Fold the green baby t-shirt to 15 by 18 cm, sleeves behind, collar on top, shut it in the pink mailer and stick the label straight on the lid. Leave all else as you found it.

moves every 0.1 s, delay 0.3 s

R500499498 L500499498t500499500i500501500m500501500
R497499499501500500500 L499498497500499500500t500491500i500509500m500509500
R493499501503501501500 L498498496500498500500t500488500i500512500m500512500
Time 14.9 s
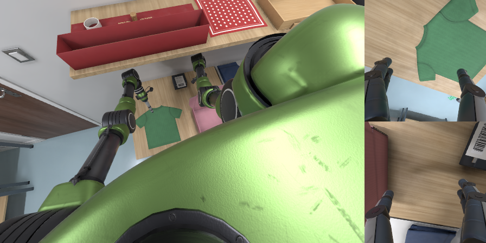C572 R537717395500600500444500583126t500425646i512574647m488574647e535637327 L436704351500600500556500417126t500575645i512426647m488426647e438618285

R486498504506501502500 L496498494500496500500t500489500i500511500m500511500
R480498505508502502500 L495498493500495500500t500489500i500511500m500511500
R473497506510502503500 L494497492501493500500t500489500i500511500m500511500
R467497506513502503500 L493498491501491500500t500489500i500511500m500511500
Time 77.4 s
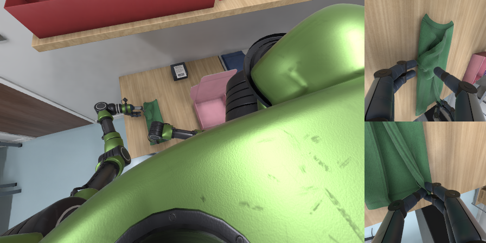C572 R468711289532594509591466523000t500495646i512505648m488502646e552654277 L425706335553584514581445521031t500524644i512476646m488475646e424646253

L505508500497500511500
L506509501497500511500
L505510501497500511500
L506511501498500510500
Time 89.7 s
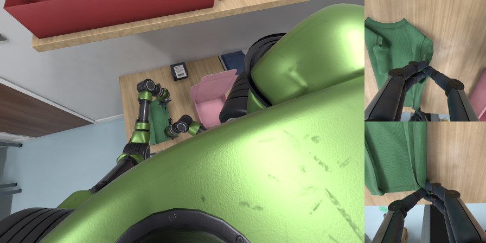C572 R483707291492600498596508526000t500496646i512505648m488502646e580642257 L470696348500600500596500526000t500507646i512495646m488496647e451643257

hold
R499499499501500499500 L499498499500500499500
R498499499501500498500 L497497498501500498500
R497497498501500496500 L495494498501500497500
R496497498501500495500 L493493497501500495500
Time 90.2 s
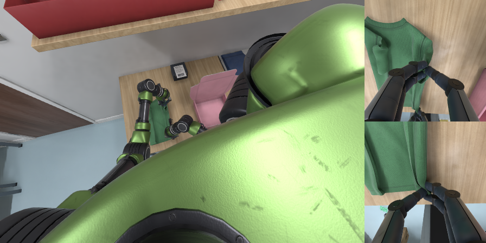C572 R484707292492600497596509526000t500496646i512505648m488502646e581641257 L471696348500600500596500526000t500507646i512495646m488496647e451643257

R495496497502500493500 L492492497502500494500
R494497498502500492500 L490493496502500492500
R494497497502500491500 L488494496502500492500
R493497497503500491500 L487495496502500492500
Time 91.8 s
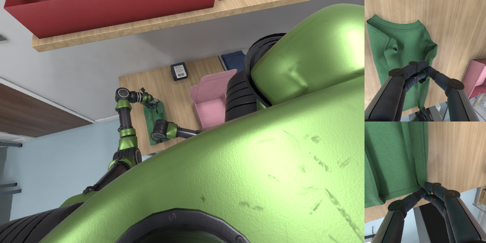C572 R472708290532594508591467524000t500496646i512505648m488502646e556653275 L450698345535593509590464524000t500507646i512495646m488496647e437648252

R494506498503500489500 L487516496502500491500
R494506498503500490500 L488517496502500491500
R495506498502500491500 L489517496502500492500
R496505497502500492500 L491515497502500494500
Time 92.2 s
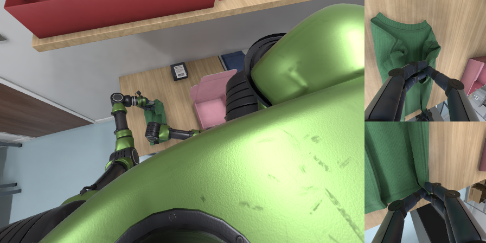C572 R470710290543589511587455522000t500496646i512505648m488502646e548655277 L445702344545589512586453522000t500507646i512495646m488496647e434648252

R497504498502500494500 L494511497502500495500
R498503499501500496500 L496509497
R499502499501500498500 L498504498501500498500
hold
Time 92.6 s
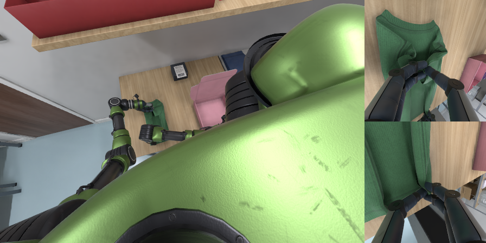C572 R468712289553584514581445521000t500496646i512505648m488502646e540655278 L442708343553583514581445521000t500507646i512495646m488496647e430646255

hold
hold
hold
hold
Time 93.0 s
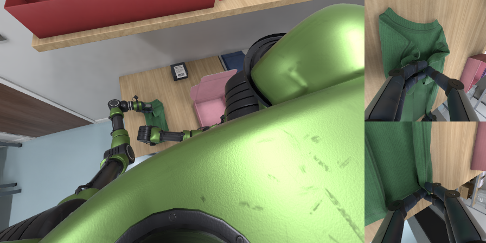C572 R468713289556582515579443520000t500496646i512505648m488502646e537655279 L441710343556582515579443521000t500507646i512495646m488496647e429645256

L501500500
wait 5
L499499498
R500500499 L497499497
R499500499 L496498496
R499499498 L495498495
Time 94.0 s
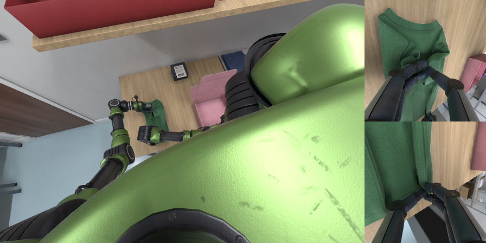C572 R468713289556582515579443520000t500496646i512505648m488502646e537655279 L441710343555582515579443521000t500507646i512495646m488496647e429645256

R499499498 L494498495
L493498495
R499500498 L492498495
L493498495
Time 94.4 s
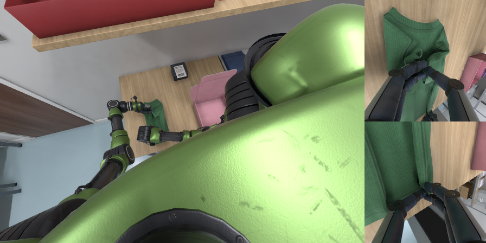C572 R467713289556582515579443520000t500496646i512505648m488502646e536655279 L439709342555582515579443521000t500507646i512495646m488496647e428645255

L495498495
R500500499 L497498496
L498498497
R500499499
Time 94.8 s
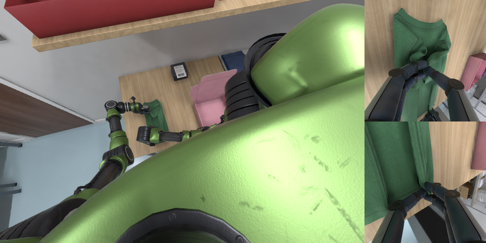C572 R467713289556582515579443520000t500496646i512505648m488502646e536655279 L437709340555582515579443520000t500507646i512495646m488496647e428646254

hold
L500500499
hold
hold
R499499499499500504500i500476487 L500499499499500501500t500475485i500518490m500520489
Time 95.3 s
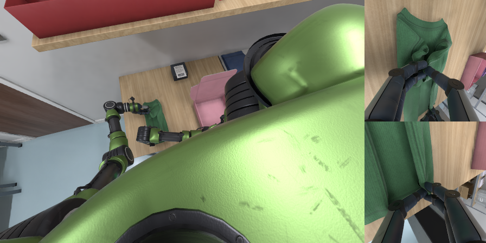C572 R467713288556582515579443520000t500496646i512505648m488502646e536655279 L436709339555582515579443521000t500507646i512495646m488496647e427646254

R498499499497500509500t500515490i500486492m500493495 L499500499499500503500t500485490i500509494m500511493
R498499499497500512500t500494498i500506498m500511500 L498500499499500504500t500504498i500492499m500492499
R498499499497500513500t500479500i500520500m500516501 L499500499499500504500t500516500i500480501m500481500
R498499498497500513500t500478501i500520499m500524502 L499500499499500504500t500521501i500478501m500478500
R497499498496500514500t500482501i500517499m500519501 L499500499499500504500i500484501m500483501
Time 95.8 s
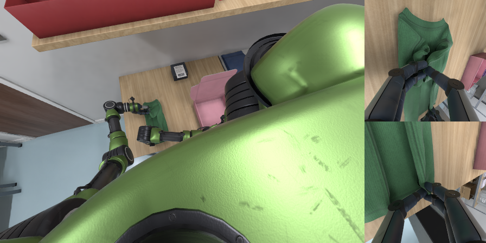C572 R466713288552584514582446521000t500495645i512505648m488502645e538655279 L435709339554583514580444521000t500507645i512495646m488496647e428646254

R497500499496500513500t500493500i500507499m500510500 L499499499499500504500t500508500i500494500m500493500
R497499499497500513500i500503500m500503500 L499499499499500504500t500502500
R497499498497500512500 L500499499499500504500
R498499498497500512500 L500498499499500504500
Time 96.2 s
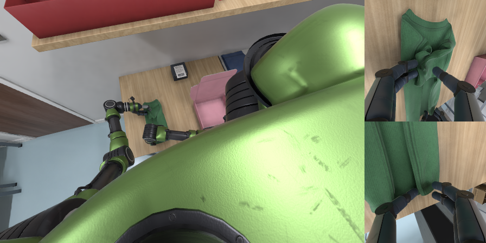C572 R465713288538592510589461523032t500475645i512523646m488523647e545655278 L434709339550585513583448522033t500525645i512475646m488476646e428646253

R497500498497500512500 L500498499499500504500
R497500498497500512500 L500498499499500504500
R496500498497500512500 L500498499499500504500
R497500499497500511500 L500498499499500504500
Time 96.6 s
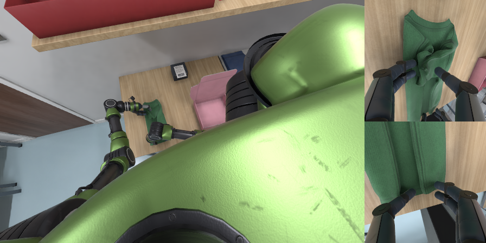C572 R463712288525597506594474524037t500472645i512526646m488526646e552654277 L434709339547588512585452522037t500528645i512474646m488474646e429647252

R498499499498500508500
hold
L501499499
hold
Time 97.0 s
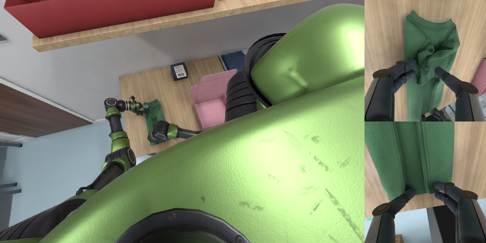C572 R461713287509600502596491525037t500472645i512526646m488526647e558653275 L434709339542590511587457523037t500528645i512474646m488474646e430647252

hold
R501499499 L500498499
R501497499500500501500 L500495499500500501500
R500494499500500502500 L500492499500500502500
R500491499500500503500 L501489498500500503500
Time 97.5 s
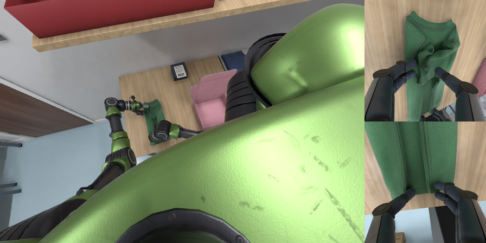C572 R461712287505600501597495525037t500472645i512526646m488526647e559653274 L434708339541591511588458523037t500528645i512474646m488474646e430647252

R500488499499500503500 L501487498499500503500
R501485499499500503500 L500484497499500504500
R502483501499500504500 L500482496498500506500
R504483502499500504500 L500481493498500509500
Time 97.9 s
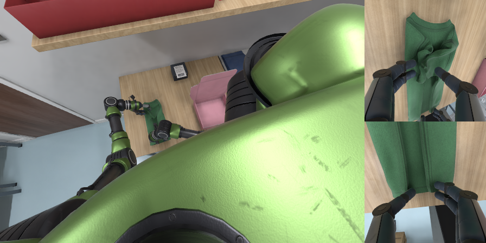C572 R461711287503600501597497525037t500472645i512526646m488526647e561652274 L434706339539592510589460523037t500528645i512474646m488474646e431648251

R508482505499500505500 L501481488498500510500
R510482506499500505500 L501481484497500510500
R511483508499500504500 L501483483497500509500
R511486507499500503500 L501485484498500508500
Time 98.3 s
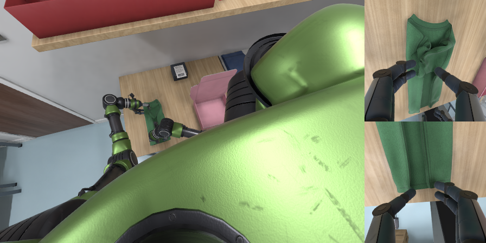C572 R461705287499600500597501525037t500472645i512526646m488526647e563652273 L433700337532594509591467524037t500528645i512474646m488474646e432649249

R509489507 L500489487498500507500
R507491505500500502500 L500491489499500505500
R504494503
hold
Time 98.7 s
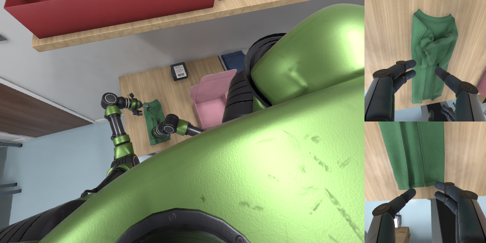C572 R468697289493600498596507526037t500472645i512526646m488526647e571648269 L436692331521598506594478526037t500528645i512474646m488474646e439649242

hold
R501500499
hold
L501499499
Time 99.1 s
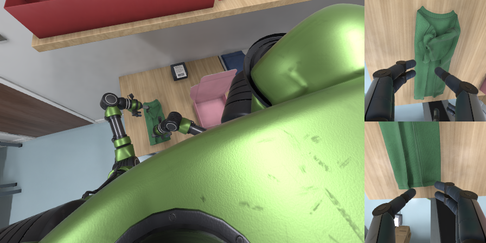C572 R470695291492600498596509526037t500472645i512526646m488526647e572647267 L436690328517598505595483526037t500528645i512474646m488474646e440649240

R501500499500498500500t500504499i500497499m500496499 L501500497499498500500t500496499i500503499m500503499
R502500499500496500500t500502500i500498500m500498500 L501500494499496500500t500498500i500502500m500502500
R503501500501493500500t500506499i500496499m500496499 L501501490499492501500t500494498i500505499m500504499
R503501501501491500500t500500501i500500501m500500501 L500501487499490501500t500501501i500499501m500499501
R504501501501488500500 L501502483498487501500t500501501i500499501m500499501
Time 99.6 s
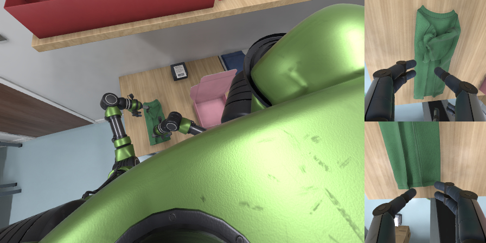C572 R466697292492600498596509526033t500474645i512525646m488525646e568649267 L433692329517598504595483526034t500526645i512475646m488475646e436652242

R505501501501485500500 L501503481498484500500
R505501502501483501500 L501504479497482501500
R505501502502483501500t500499500 L500504478497482501500
R505501502502483500500 L500503479497482501500
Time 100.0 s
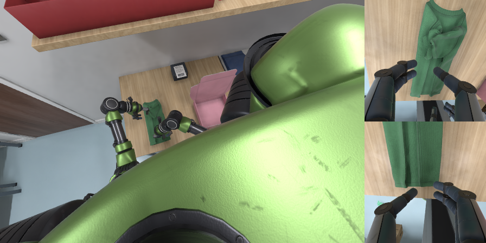C572 R471695291492600498592508539032t500475646i512525647m488524647e571647266 L436691323515599505590484540033t500525645i512475647m488475647e443651235

R506502502502483500500 L501503479497482501500
R506502502501483500500 L501503479498482501500
R506502502501484500500 L501504478498483501500
R506502502501484500500 L501504478497483501500
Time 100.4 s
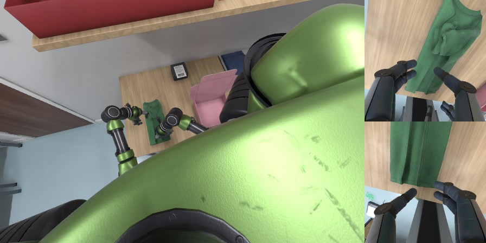C572 R469698293492600498582508557033t500474646i512525647m488524647e565650265 L433695317513599504580487559033t500525646i512475647m488475647e442655226

R506501502501484500500 L501504479497483501500
R505501502501485500500 L501503481498484501500
R504501501501487500500 L501503484498486501500
R503501501501490500500 L501502487498489501500
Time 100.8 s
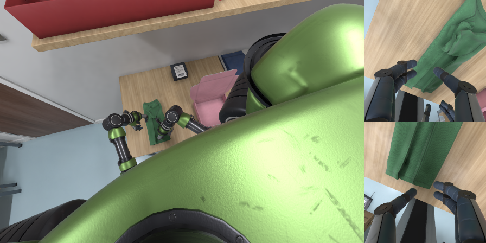C572 R471699294492600498569507572033t500474646i512525647m488524647e562651264 L433696310511599503565490575033t500525646i512475647m488475647e446655216

R503501500501493500500 L501501491499492500500
R502500500 L500500494
L500500497
hold
